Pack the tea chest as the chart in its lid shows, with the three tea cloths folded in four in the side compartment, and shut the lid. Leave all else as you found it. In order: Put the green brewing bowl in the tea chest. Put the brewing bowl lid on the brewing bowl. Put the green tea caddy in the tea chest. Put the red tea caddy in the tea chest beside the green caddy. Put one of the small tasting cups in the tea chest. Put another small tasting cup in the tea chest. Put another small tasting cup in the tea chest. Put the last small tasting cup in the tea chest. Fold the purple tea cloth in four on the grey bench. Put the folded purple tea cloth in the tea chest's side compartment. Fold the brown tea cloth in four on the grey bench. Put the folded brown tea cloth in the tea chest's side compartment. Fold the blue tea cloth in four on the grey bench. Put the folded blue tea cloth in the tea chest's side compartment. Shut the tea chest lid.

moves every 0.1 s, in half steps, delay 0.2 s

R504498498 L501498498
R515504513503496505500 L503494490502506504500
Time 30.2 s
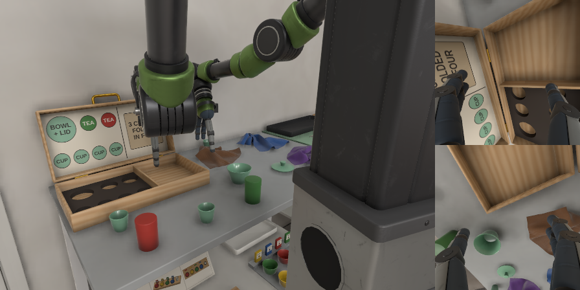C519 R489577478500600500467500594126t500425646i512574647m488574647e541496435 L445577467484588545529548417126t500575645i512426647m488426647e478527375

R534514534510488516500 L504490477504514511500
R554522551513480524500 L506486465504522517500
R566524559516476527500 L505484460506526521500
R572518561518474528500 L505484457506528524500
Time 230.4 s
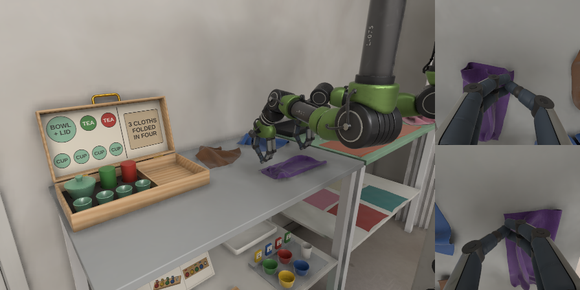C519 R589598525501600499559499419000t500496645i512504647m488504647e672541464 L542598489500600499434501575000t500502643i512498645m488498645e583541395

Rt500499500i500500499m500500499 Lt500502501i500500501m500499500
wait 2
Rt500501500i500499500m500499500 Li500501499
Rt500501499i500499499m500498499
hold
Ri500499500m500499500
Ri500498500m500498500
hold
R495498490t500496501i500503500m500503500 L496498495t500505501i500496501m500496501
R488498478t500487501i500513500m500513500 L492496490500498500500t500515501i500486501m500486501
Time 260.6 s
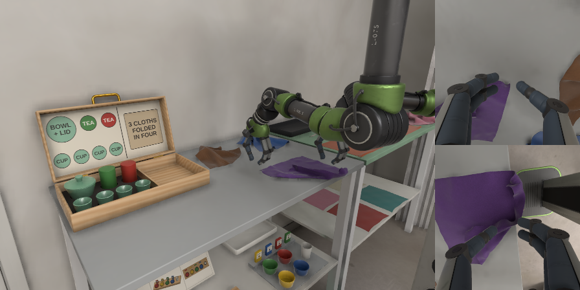C519 R599591478500600500559500419034t500474646i512525646m488525647e696537466 L536596482500600500429500571029t500524645i512477646m488477646e585541392

R494496560 L515504502500504500500
R493500561 L515504502500504500500
R493500561 L515502502500504500500
R493502561 L515502502500504500500
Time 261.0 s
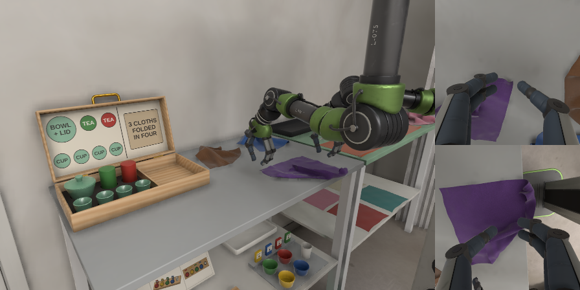C519 R598589486500600500559500419034t500474646i512525646m488525647e694538463 L538596483501600499431501572033t500525646i512476647m488475647e585541392

R493502561 L515504502500504500500
R494502562 L515504502500506500500
R493504561 L518504502
R493506561 L518502502498504499500
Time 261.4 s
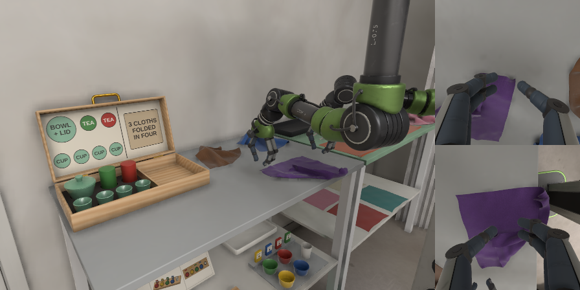C519 R597590496500600499559500419034t500474646i512525646m488525647e691539460 L540597484500600499433501574033t500525646i512476647m488475647e585541391

R492512559501500498500 L518504502498504499500
R490518557 L515504502498504499500
R490526555 L515504502500504500500
R489530552498500499500 L515502502500504500500
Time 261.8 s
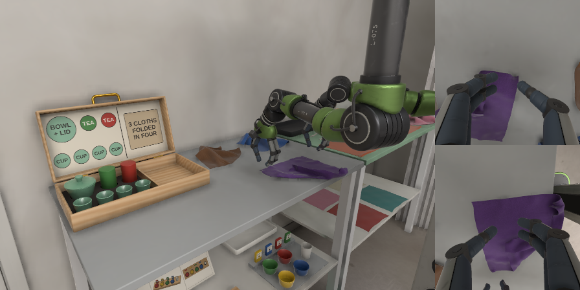C519 R595591506500600500559500419034t500474646i512525646m488525647e685539459 L543598484501600498434502576033t500525646i512476647m488475647e585541391

R488534549 L517502503500506500500
R489534545498500499500 L515502502
R493524531 L512502500
R495512516
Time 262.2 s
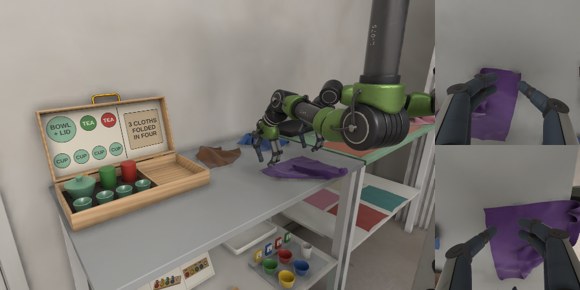C519 R593596515501600499559498419034t500474646i512525646m488525647e679540460 L545598485501600498436502577033t500525646i512476647m488475647e585541391

R500504504
hold
hold
R500510500 L500510500
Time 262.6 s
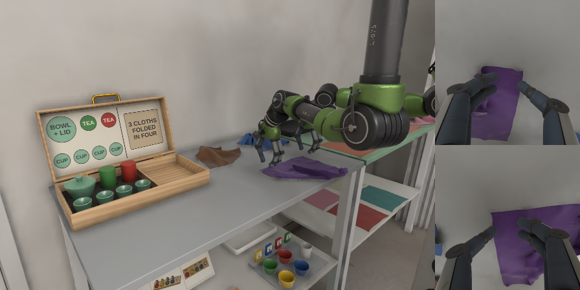C519 R592599519501600498559498419034t500474646i512525646m488525647e676541462 L546599485501600498437502578033t500525646i512476647m488475647e585541391

R500520500 L500520500499502497500
R502528501 L499530502
R502532501 L499532502
R502534501 L499532502
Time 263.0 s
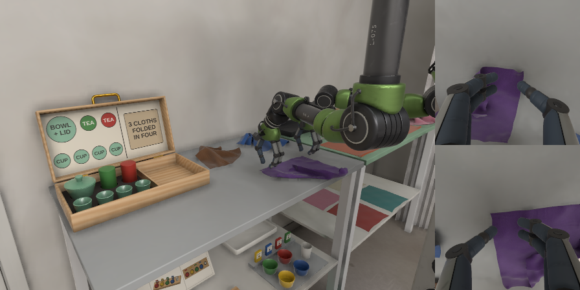C519 R592601519501600498559498419034t500474646i512525646m488525647e676541462 L546601485501600498438503578033t500525646i512476647m488475647e585541391

R502532501500500500500 L500530500
R503522499 L500522500
hold
hold
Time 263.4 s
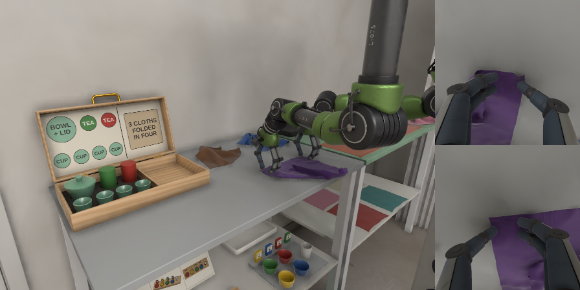C519 R592606519502600498559498419034t500474646i512525646m488525647e676541462 L546606486502600497438503578033t500525646i512476647m488475647e584541392

R501500498
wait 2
R501500498 L501500498
R501502498 L501502498
R501504498 L501504498
R501506498 L503504499
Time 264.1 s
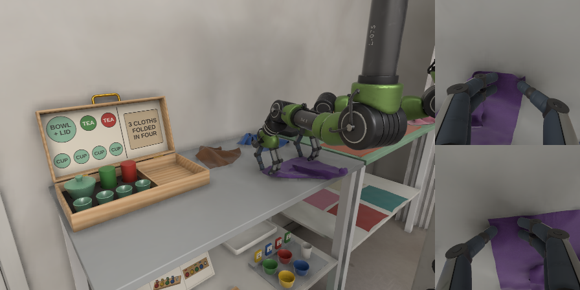C519 R592607519502600498559498419034t500474646i512525646m488525647e675541462 L546607486502600498438503578033t500525646i512476647m488475647e584541392

R501508498 L503504499
R501506498 Lt500501500
L501506498
hold
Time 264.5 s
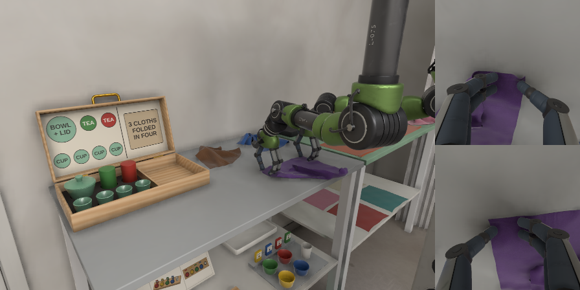C519 R592607519501600499559498419033t500475645i512525646m488525647e675541462 L546607486502600498438503578032t500525645i512476647m488475647e584541392

hold
L502504497
Lt500502501
hold
Lt500502501
hold
Rt500503500i500496500m500496500 Lt500497501i500505500m500504500
Rt500504500i500495500m500495500 Lt500496500i500506500m500505500
Lt500495500m500505500
Rt500504500i500495500m500495500 Lt500494500i500506500m500505500
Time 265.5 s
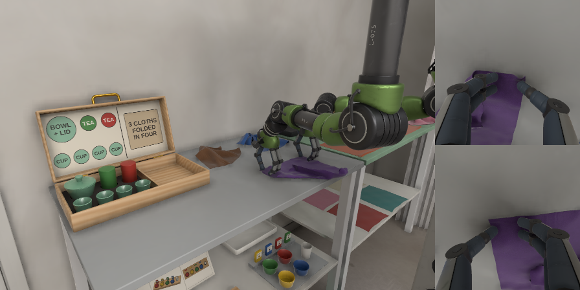C519 R592607519501600499559498419032t500475645i512525646m488524647e675541462 L546607486502600498438502578032t500525645i512476647m488476647e584541392

Rt500504500i500495500m500495500 Li500506500m500505500
Ri500495500m500495500 Lt500495500i500506500m500505500
Rt500504500i500495500m500495500 Lt500495500i500506500m500505500
Ri500495500m500495500 Lt500495500i500506500m500505500
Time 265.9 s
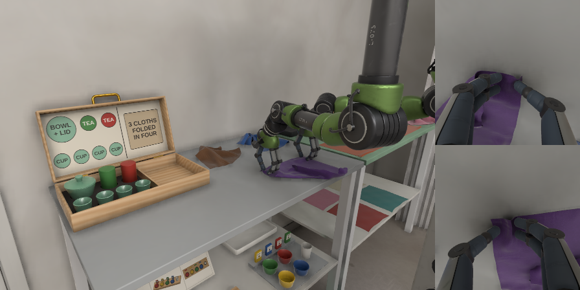C519 R592608520501600499559498419022t500479645i512519647m488518647e675541462 L546607486502600498438502578019t500519645i512483647m488482647e584541392

Rt500503501i500495500m500495500 Lt500496500i500506500m500505500
Rt500503501i500495500m500495500 Lt500496501i500506500m500505500
R502506497t500503501i500495500m500495500 Lt500496501i500506500m500506500
Rt500504500i500495500m500495500 Lt500495500i500506500m500506500
